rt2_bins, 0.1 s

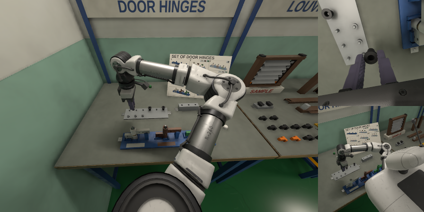R 660 118 139, 2 1 -100, -100 1 -2, 22. Base. Camera 252 -3 520, 72 -3 -69, -4 -100 0

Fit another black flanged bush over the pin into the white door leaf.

0 110 126 136 128 128 128 210 128 128 128
